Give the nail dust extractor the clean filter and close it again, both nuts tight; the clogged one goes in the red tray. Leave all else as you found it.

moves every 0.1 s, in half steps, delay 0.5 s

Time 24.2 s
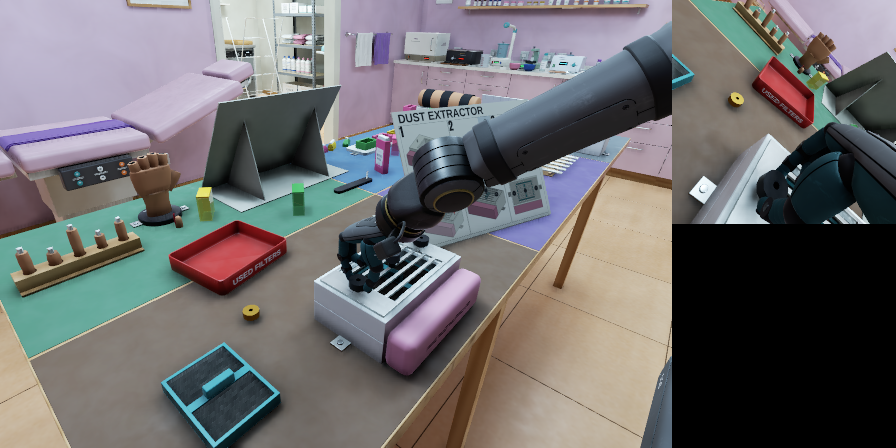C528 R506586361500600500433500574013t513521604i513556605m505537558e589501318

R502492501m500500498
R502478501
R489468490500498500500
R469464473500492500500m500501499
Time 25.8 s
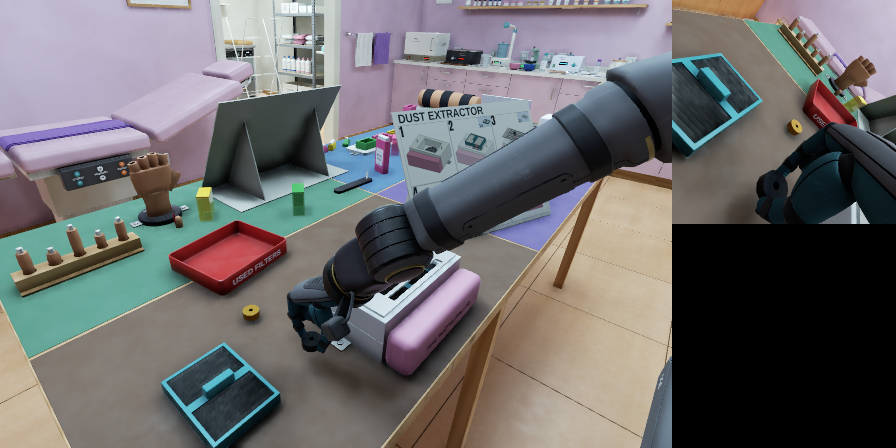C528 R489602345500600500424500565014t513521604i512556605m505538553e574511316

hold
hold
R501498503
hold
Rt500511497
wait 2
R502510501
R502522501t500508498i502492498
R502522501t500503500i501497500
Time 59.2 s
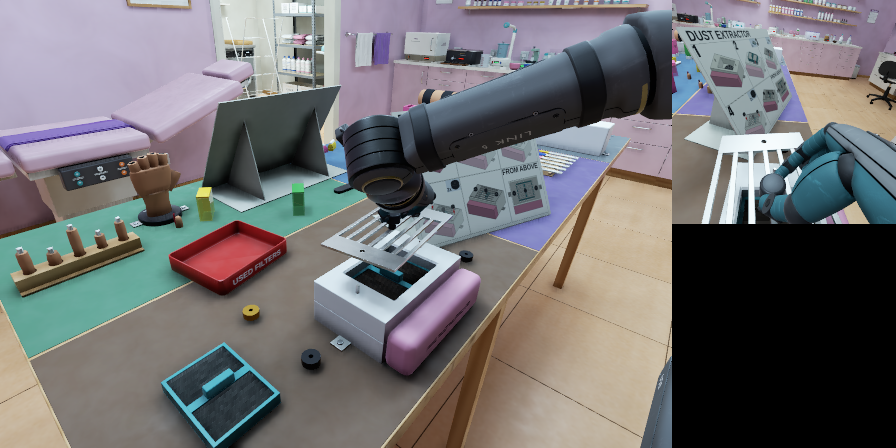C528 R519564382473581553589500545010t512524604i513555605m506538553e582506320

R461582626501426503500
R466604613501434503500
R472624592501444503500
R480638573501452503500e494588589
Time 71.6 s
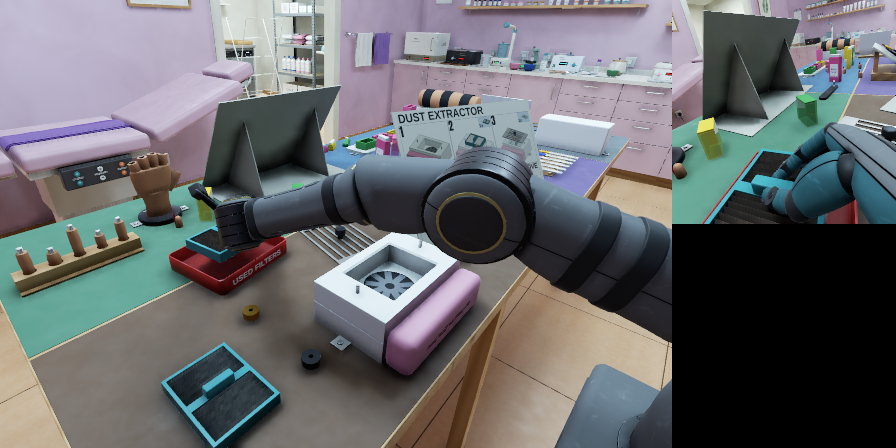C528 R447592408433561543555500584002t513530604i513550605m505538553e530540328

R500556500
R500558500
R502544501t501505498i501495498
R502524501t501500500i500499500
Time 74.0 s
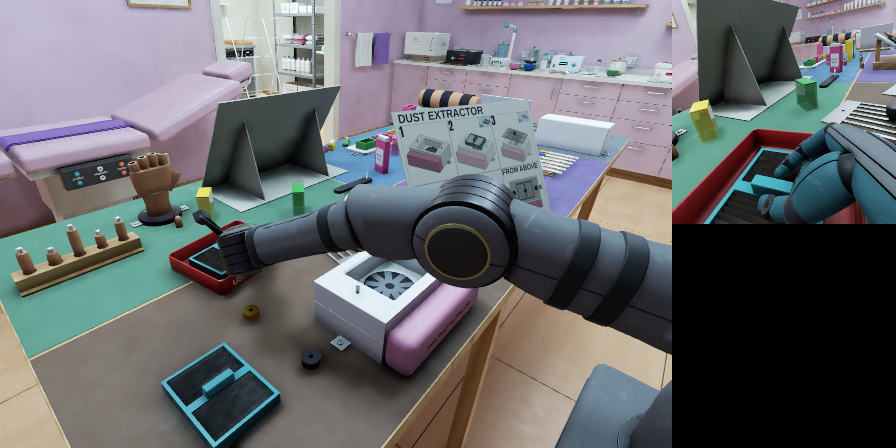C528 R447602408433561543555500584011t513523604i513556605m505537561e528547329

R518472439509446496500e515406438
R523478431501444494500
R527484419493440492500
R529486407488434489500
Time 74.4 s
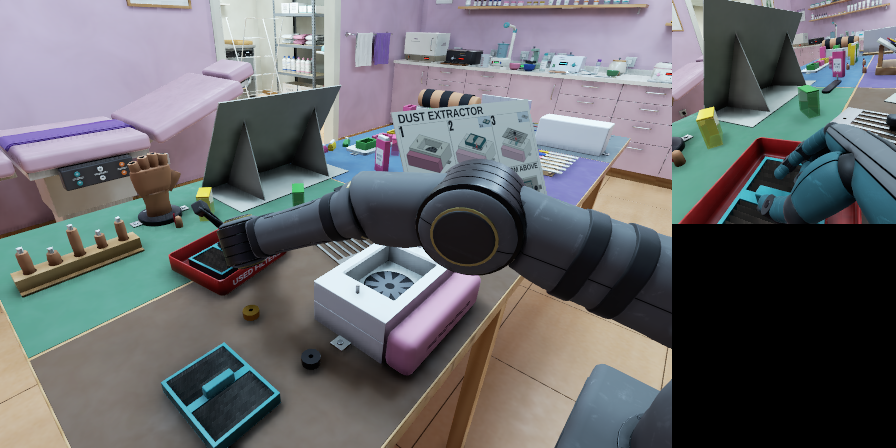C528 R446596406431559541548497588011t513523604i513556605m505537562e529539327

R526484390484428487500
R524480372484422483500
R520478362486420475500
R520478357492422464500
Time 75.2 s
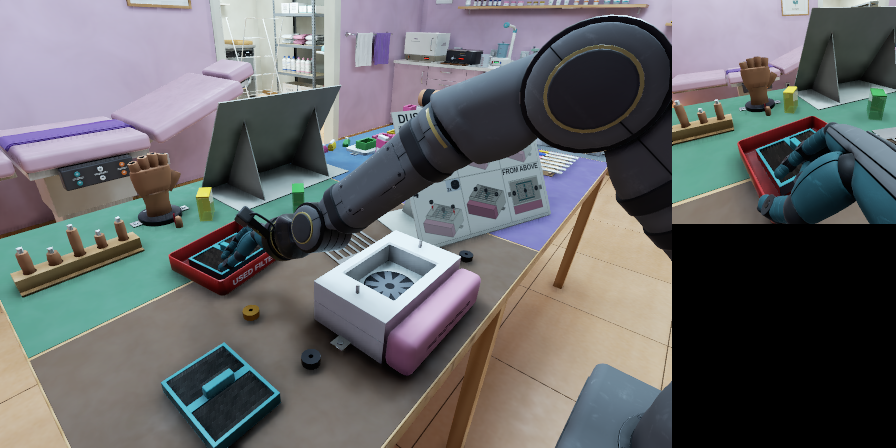C528 R454591373429568482477502597011t513523604i513556605m505537562e549512328

R512506387552456448500
R509512405560466455500
R504518432557476464500
R500524457546484477500
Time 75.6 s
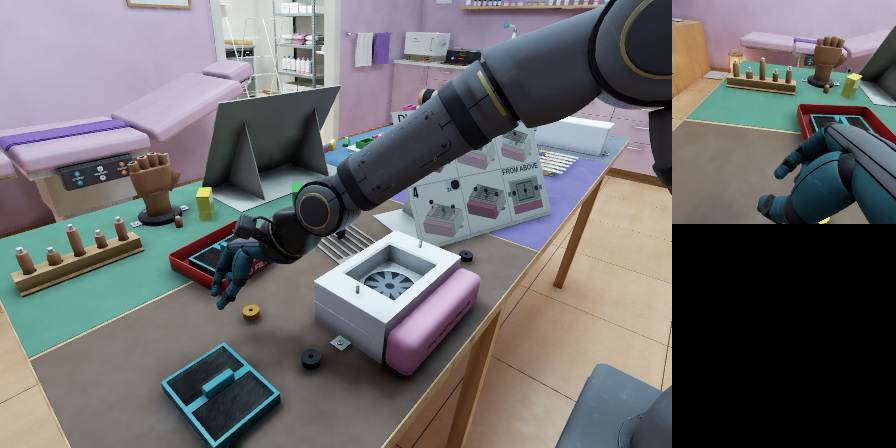C528 R458590349462585464443509582011t513523604i513556605m505537562e554505323

R498520478530490486500
R497514492
hold
hold
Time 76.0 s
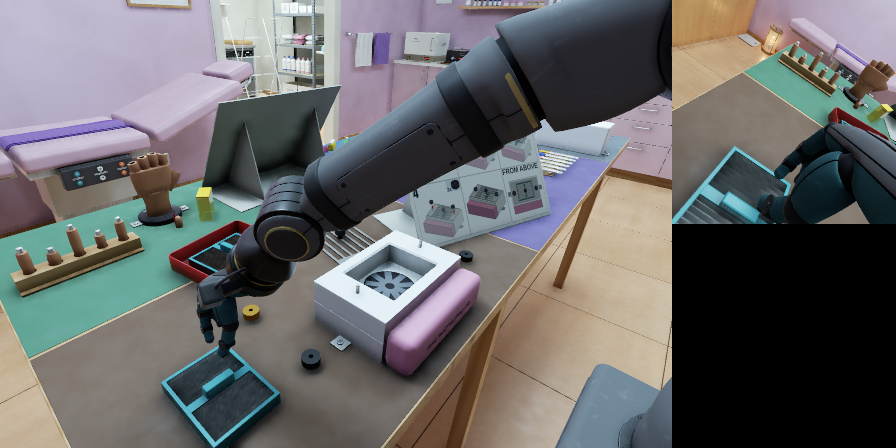C528 R461592333494599487428504570011t513523604i513556605m505537562e549504304

hold
R502502501
R504516502
R504532502497502501500
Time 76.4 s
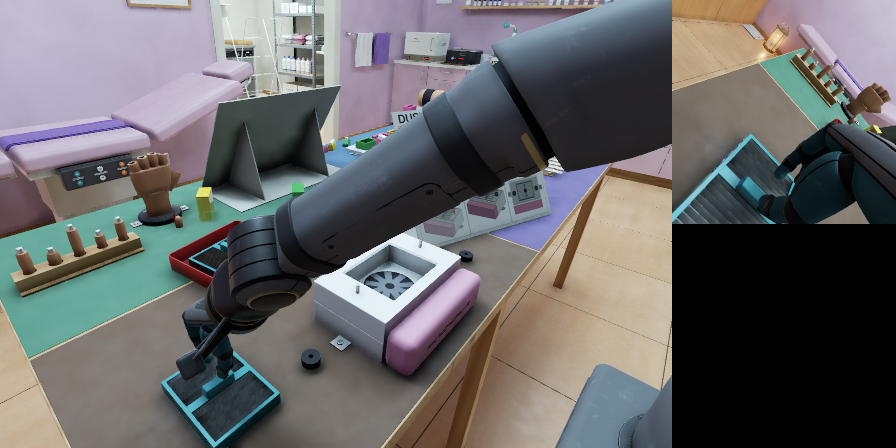C528 R461595331500600500426500567011t513523604i513556605m505537562e546505298

R503542504
R501540503
R501528503500500500500
hold
hold
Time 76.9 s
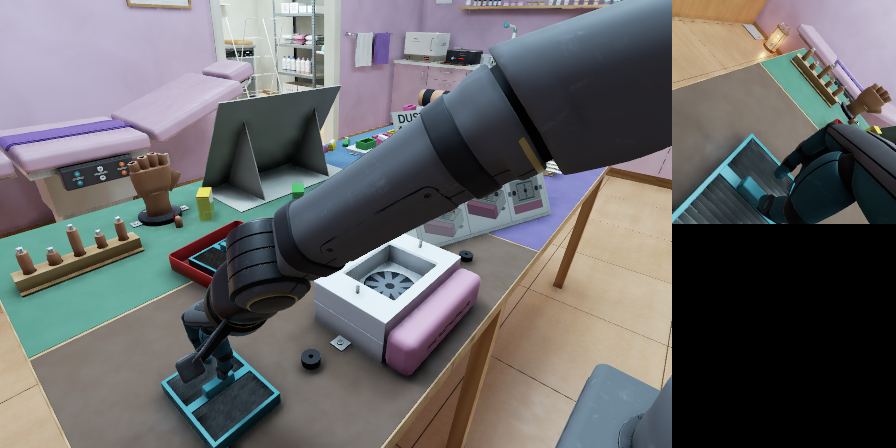C528 R461597331500600500426500567011t513523604i513556605m505537562e545506297

Rt500502500i500498500
Rt500504500i500496500
hold
Rt500504500i500496500
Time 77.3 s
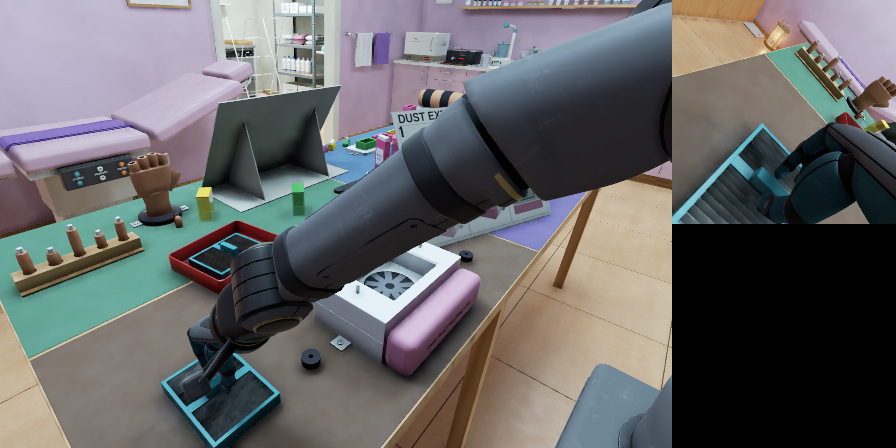C528 R462603331500600499426500567011t513523604i513556605m505537562e542508296

Rt499503500i500496500
Rt499503500i500496500
Rt500503500i500498500
Rt500501499i500497499
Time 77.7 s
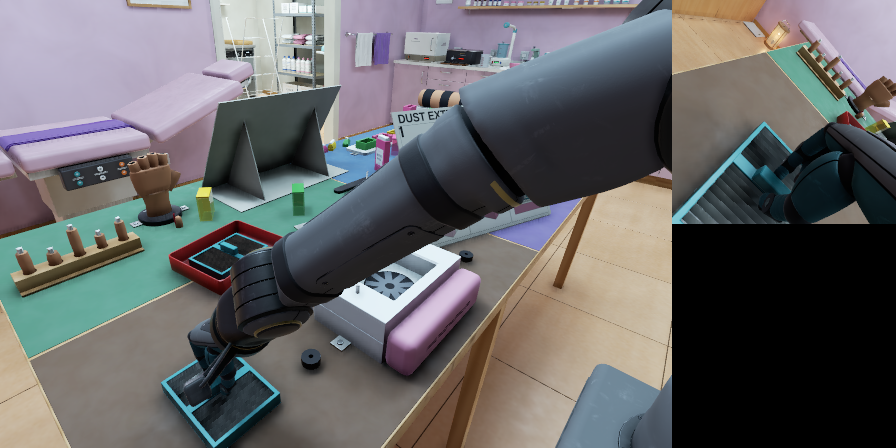C528 R461603331500600499426500567006t513526604i513552605m505537562e542508296

Rt501506498i501493497m500500499
Rt501510497i502489496m500500497
Rt501512496i502489496
Rm500500497
Rm500500497
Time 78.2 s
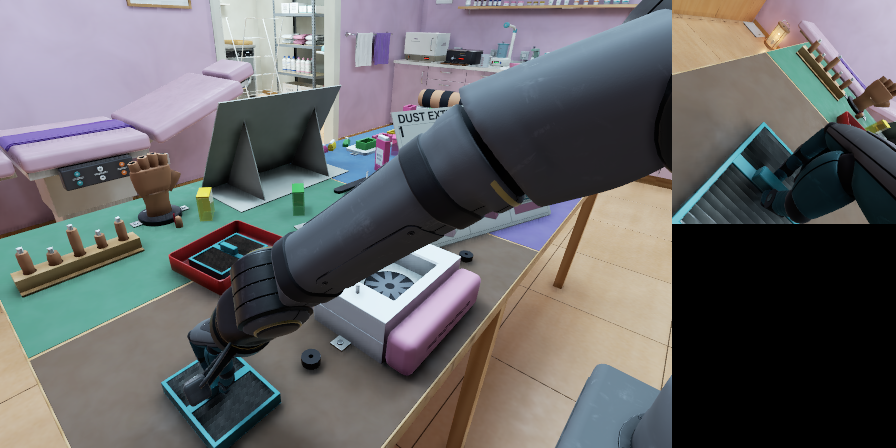C528 R461603331500600499426500567003t513528605i513550606m505537562e542508296

hold
Rm500500497
hold
hold
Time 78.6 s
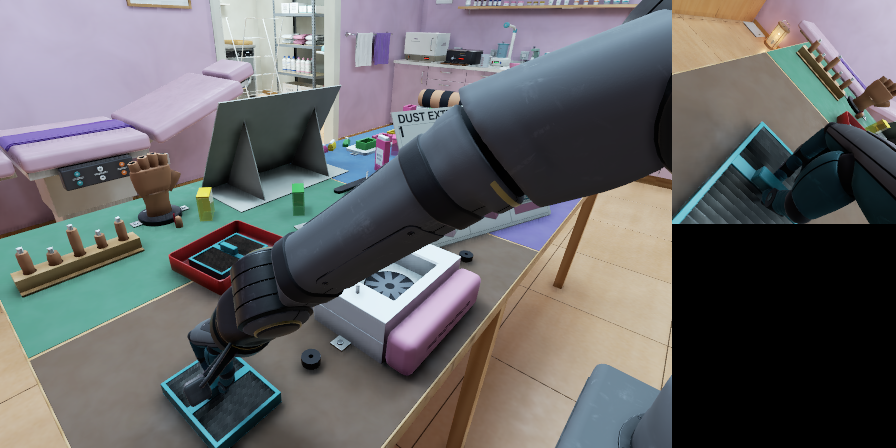C528 R461603331500600499426500567001t513529604i514549605m505537560e542508296

R502490501m500500498
R504476502500502500500
R508446506500512500500
R518420516500524500500m500501498
R540396532500542500500
R563388551500556500500
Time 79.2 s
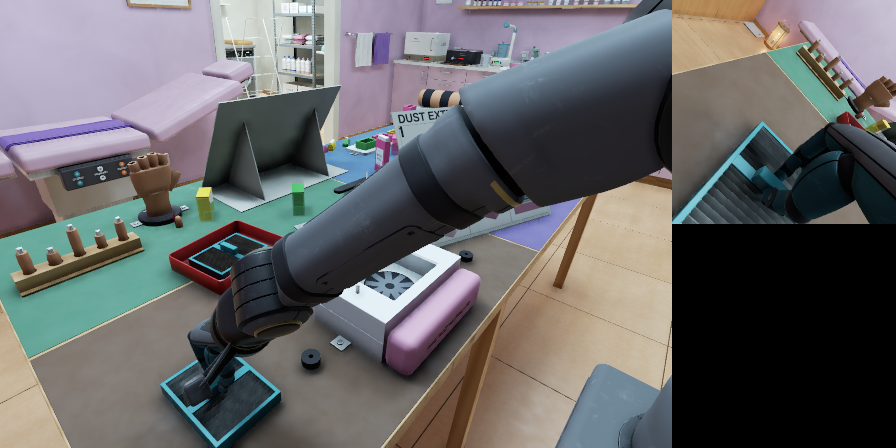C528 R461603331500600500426500567001t513529604i514549605m506537556e542508296

R586394568500570500500
R604410581500576500500
R617432591500580500500
R623448598501582498500
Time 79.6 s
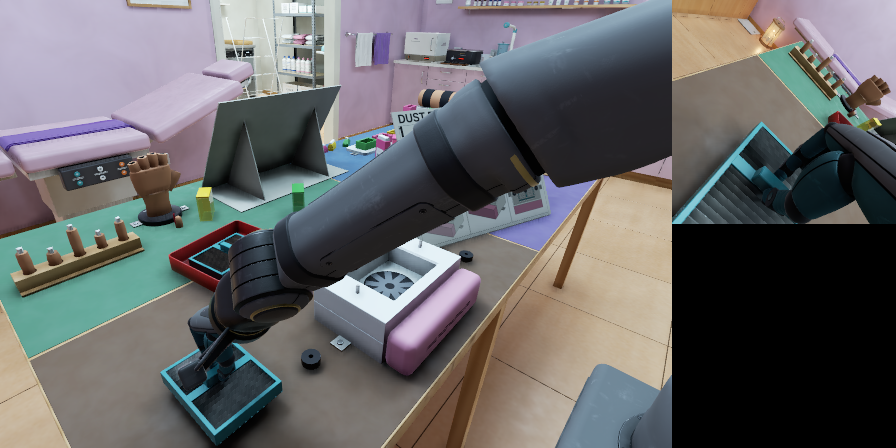C528 R463594332500600500431500573001t513529604i514549605m506537553e548504296

R626464600501582498500
R627476602499584497500
R630492602498586499500
R630506602499588497500
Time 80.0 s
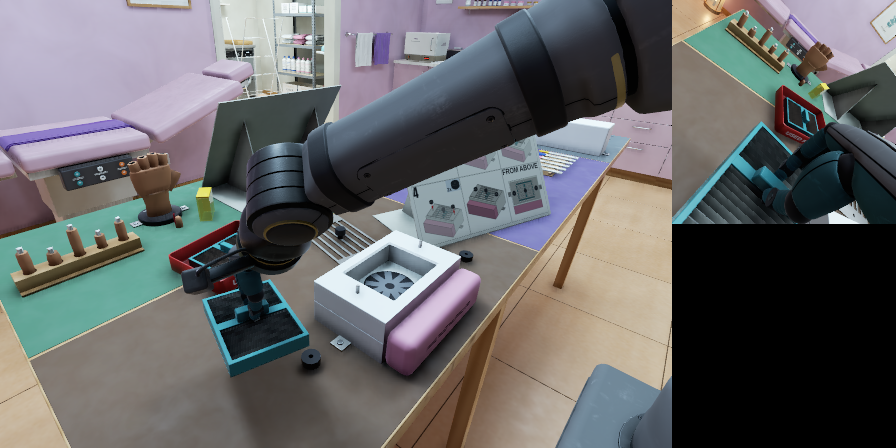C528 R477578343499600500464500593002t513529604i514549605m506538553e559498297

R622524595501588498500
R607538585501584498500
R577552560501568498500
R547554536501546498500
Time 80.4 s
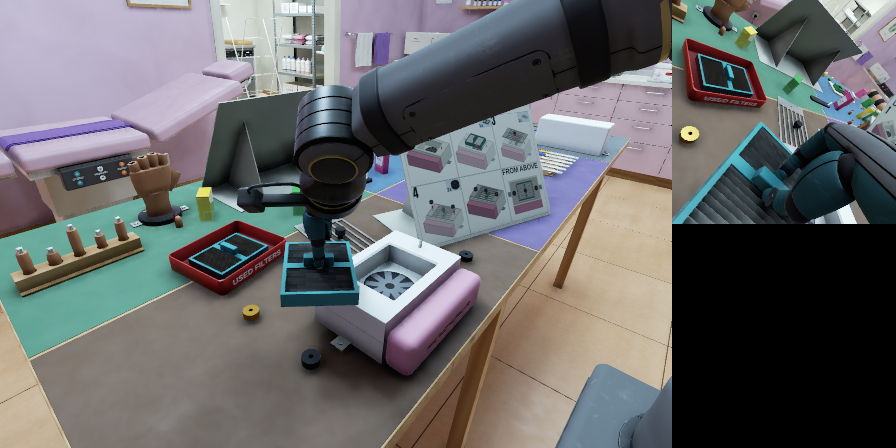C528 R497572359499600500509500600002t513529604i514549605m506538553e564496300

R521540516501524498500
R506522505
hold
hold
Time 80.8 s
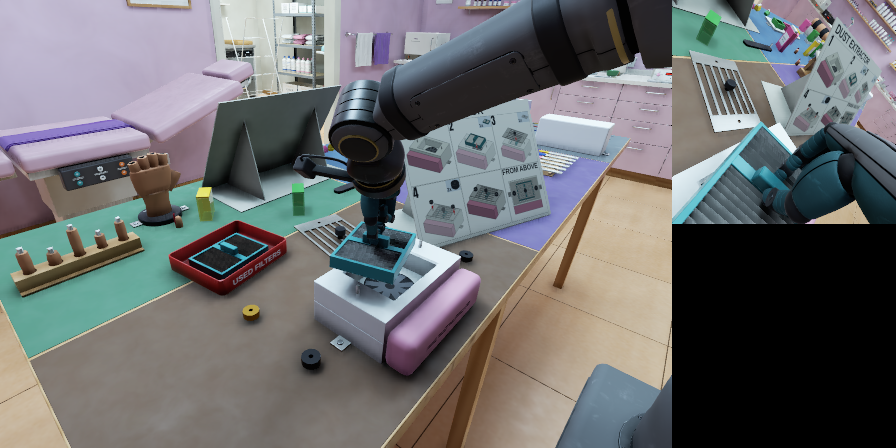C528 R518577375499600500559501581002t513529604i514549605m506538553e558498303

Rt502510497
hold
R500500500502502501500
R498502499504506497500
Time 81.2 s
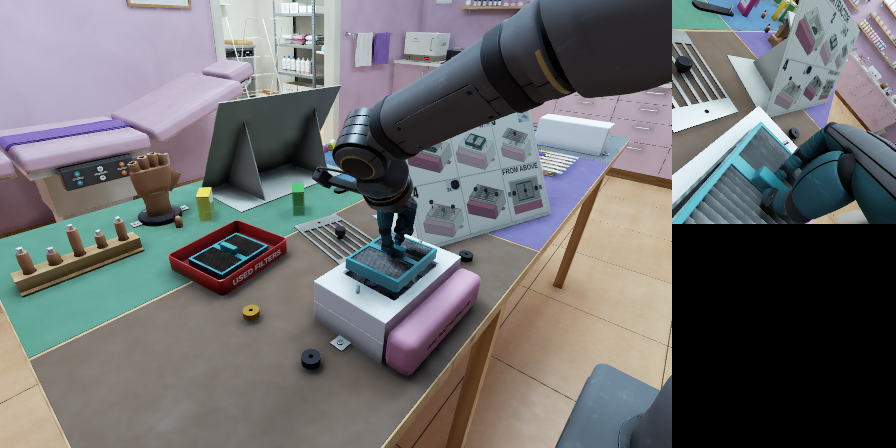C528 R521582377500600500567500574002t513529604i514549605m506538553e554501304

R498502499505508498500
hold
R500500500
hold
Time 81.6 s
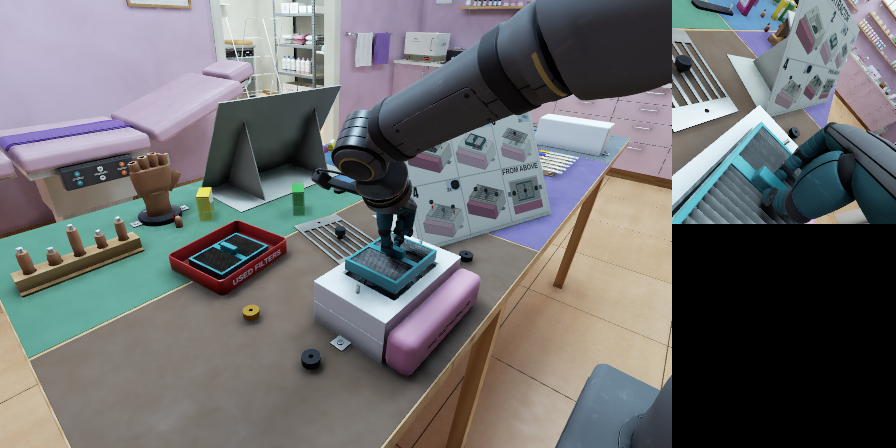C528 R521582377500600500567500574002t513529604i514549605m506538553e554501304

hold
R502500501498498499500
R503502499498496499500
R503506499
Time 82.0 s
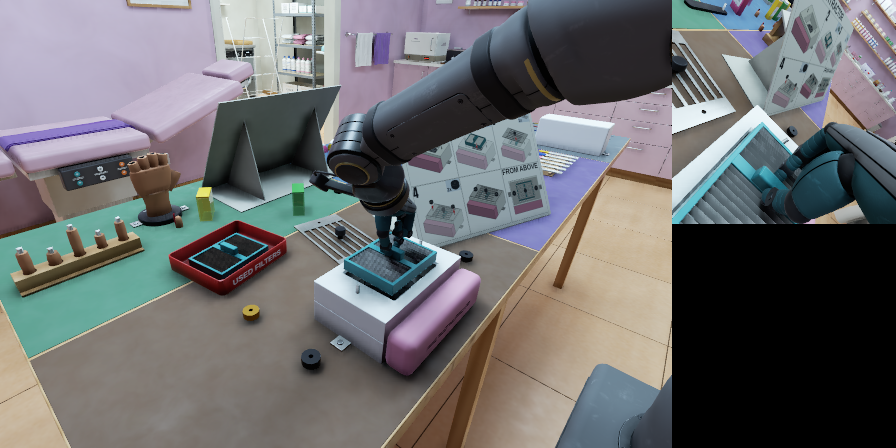C528 R520582376500600503570498571002t513529604i514549605m506538553e552501304

R502510501
R501516503
R501518503
R500514500
R500508500
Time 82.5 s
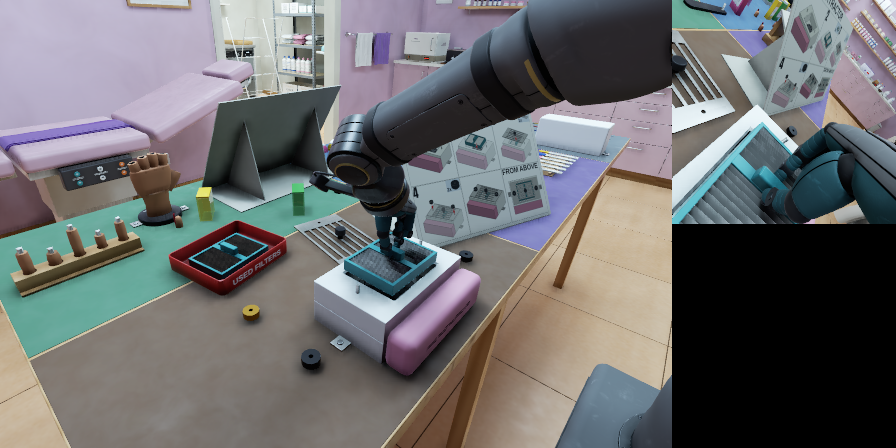C528 R521583376501600502569498572002t513529604i514549605m506538553e553501304

hold
hold
hold
R498490499
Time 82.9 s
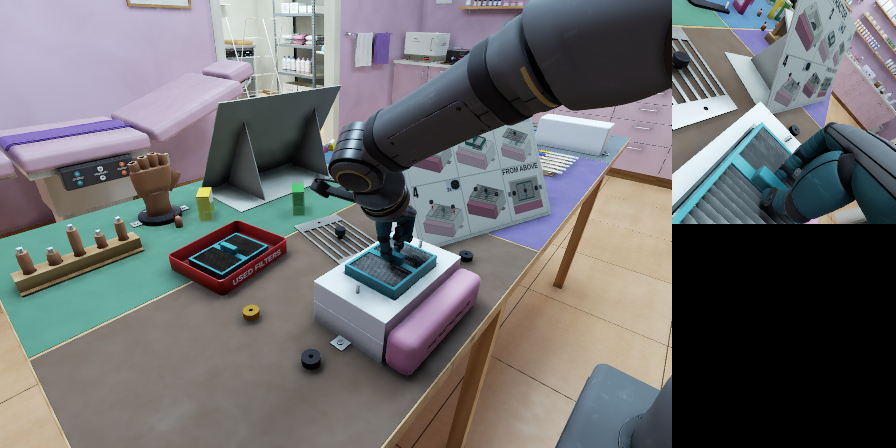C528 R521585376501600502569498573002t513530604i514549605m506538553e551502304

R498480499
R500470500
R500470500
R501484498508498497500
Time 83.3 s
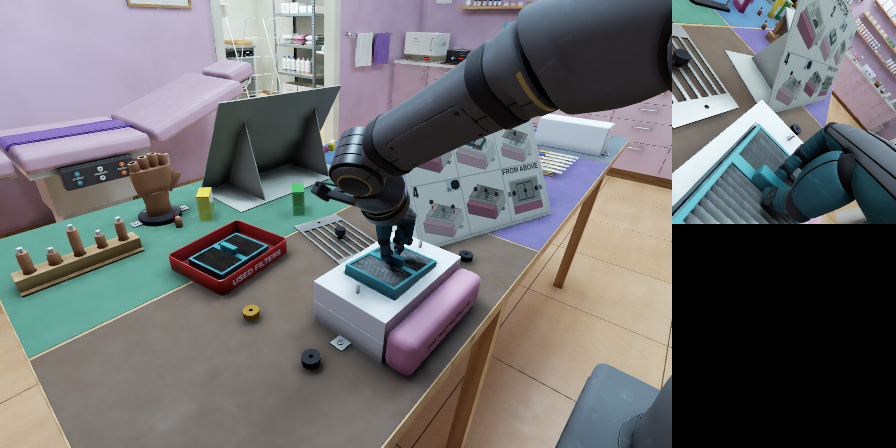C528 R521586376501600502569498573001t513530604i513550605m506538553e551502304

R497502496516496495500
hold
R498508499
hold
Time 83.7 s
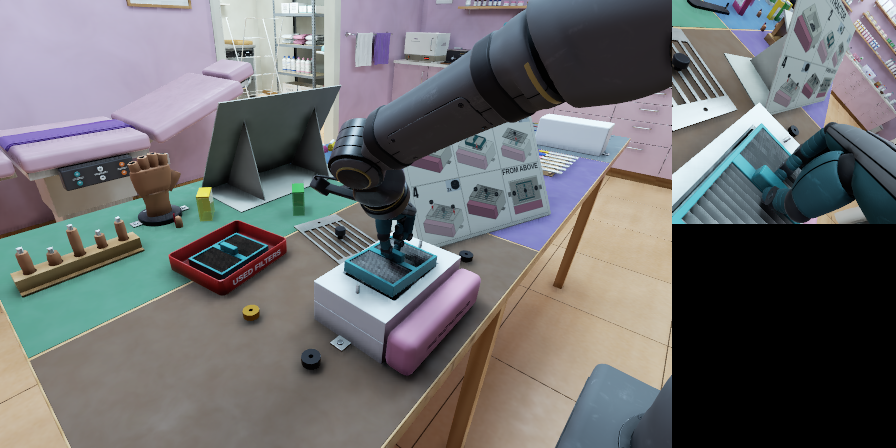C528 R521582376501600502569498573001t513530604i513550605m506538553e553501304

hold
hold
R504500502497498501500
R504500505495496502500
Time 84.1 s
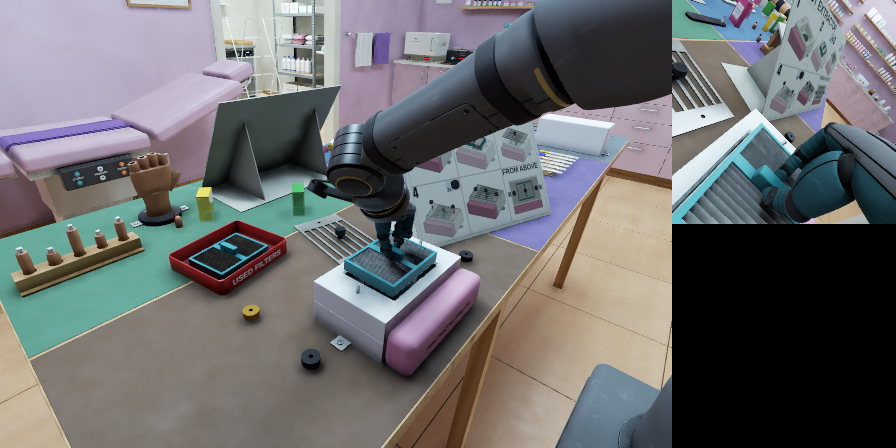C528 R520582376503600509567491573001t513530604i513550605m506538553e553501302

R504504505
R503510504
R502516501
R502518501
R502514501
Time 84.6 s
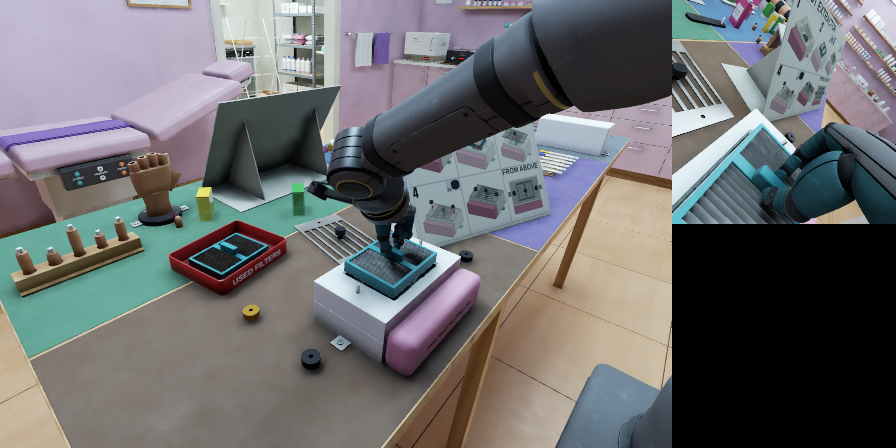C528 R520583376503600508567492574001t513530604i513550605m506538553e553501302

hold
hold
hold
R498490499
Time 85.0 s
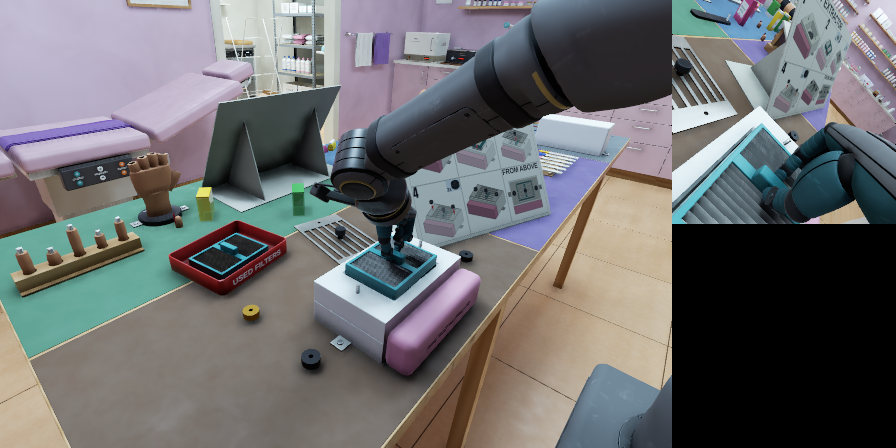C528 R521585376502600507566493575001t514530604i513550605m506538553e552501302

R500480500
R500472500
R500472500501500498500
R498486499507500495500
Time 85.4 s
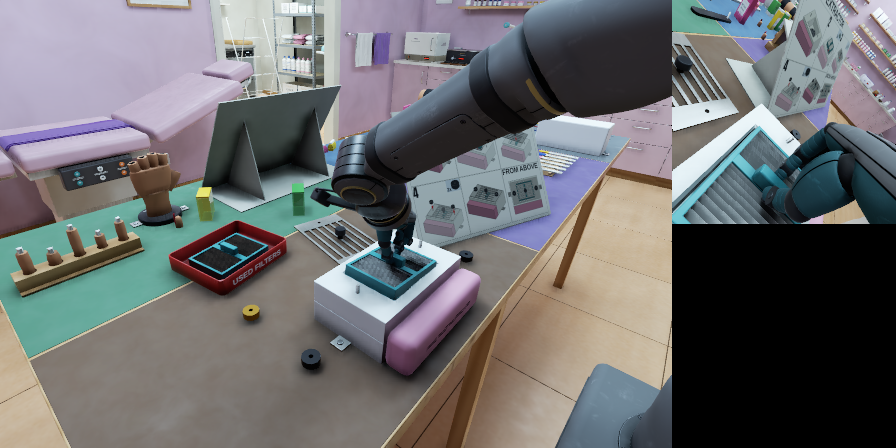C528 R521586376502600507566493575001t514531604i513550605m506538553e552502303

R496500498512500490500
R496508498512500490500
hold
hold
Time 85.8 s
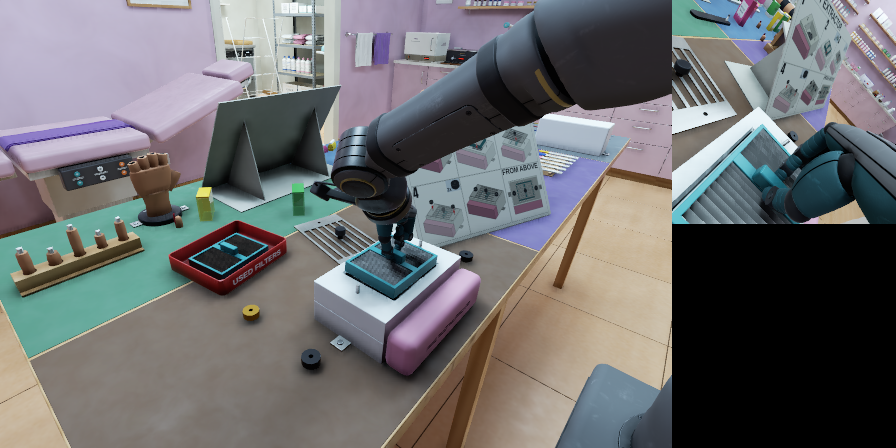C528 R521582376502600507566493575001t514530604i513550605m506538553e554501302

hold
R503502504498498499500
R503504506494496499500
R503508506
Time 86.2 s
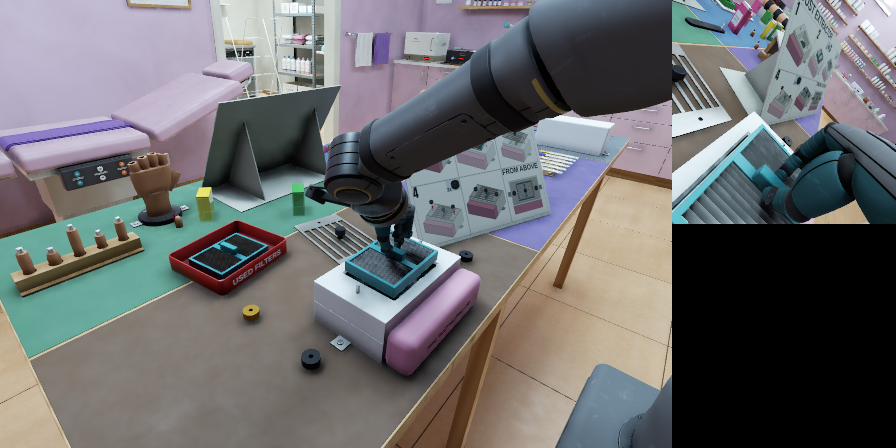C528 R520583376507599513566486574001t514530604i513550605m506538553e551502301

R502510505
R501514503
R500518500
R500514500
hold
